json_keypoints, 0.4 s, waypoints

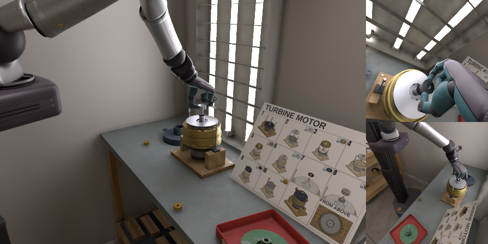R 646 -166 223, 0 0 -100, 84 -55 -1, 16, tips 17 25 107, 17 66 108, 7 45 63, -10 42 56, -22 42 51. Base. Camera -192 -754 572, 72 59 -37, 63 -78 -1
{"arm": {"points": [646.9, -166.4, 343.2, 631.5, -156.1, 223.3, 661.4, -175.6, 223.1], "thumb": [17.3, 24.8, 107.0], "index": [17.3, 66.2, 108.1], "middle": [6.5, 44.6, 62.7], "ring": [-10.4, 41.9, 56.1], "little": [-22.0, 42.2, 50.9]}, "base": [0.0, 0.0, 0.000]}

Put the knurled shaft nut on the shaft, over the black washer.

{"arm": {"points": [646.4, -168.1, 342.6, 637.7, -162.2, 222.6, 654.6, -173.3, 222.6], "thumb": [17.6, 29.2, 105.4], "index": [18.6, 58.7, 105.3], "middle": [6.5, 44.6, 62.6], "ring": [-10.6, 42.1, 56.0], "little": [-21.4, 41.4, 51.5]}, "base": [-0.1, 0.1, 0.000]}
